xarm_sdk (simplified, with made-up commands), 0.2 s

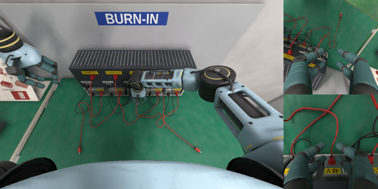R 489 19 82, 12 -2 -99, 3 100 -1, 23, tips 18 -20 131, 19 19 131, -19 20 131, -19 -20 131. L 389 350 382, 0 0 -100, -42 91 0, 28, tips 18 22 131, 19 -22 131, -19 -22 131, -19 22 131. Base. Head 0 57. Camera 125 3 686, 55 0 -84, 0 -100 0
right.set_servo_cartesian([489.5, 19.2, 81.7, -179.3, 7.1, 178.5])
right.set_gripper_position(175)
right.move_thumb(18.4, -19.8, 131.1)
right.move_index(18.6, 19.5, 130.6)
right.move_middle(-18.6, 19.8, 130.8)
right.move_ring(-18.6, -19.9, 131.0)
left.set_servo_cartesian([389.3, 349.7, 382.4, 180.0, -0.1, -155.1])
left.set_gripper_position(216)
left.move_thumb(18.4, 22.2, 131.3)
left.move_index(18.6, -22.3, 131.3)
left.move_middle(-18.6, -22.3, 131.4)
left.move_ring(-18.6, 22.4, 131.1)
base.move(0.0, 0.0, 0.0)
head.move(0.0, 56.6)

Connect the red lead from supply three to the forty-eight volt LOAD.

right.set_servo_cartesian([411.2, 9.9, 96.1, -179.6, 6.0, 165.5])
right.move_thumb(18.8, -20.2, 131.1)
right.move_index(18.6, 19.4, 130.6)
right.move_middle(-18.6, 20.2, 131.0)
right.move_ring(-18.6, -20.1, 130.9)
left.set_servo_cartesian([388.9, 349.4, 382.7, 179.9, -0.1, -155.1])
left.set_gripper_position(218)
left.move_index(18.6, -22.3, 131.4)
left.move_middle(-18.6, -22.4, 131.3)
left.move_ring(-18.6, 22.5, 131.1)
base.move(0.1, 0.0, 0.0)
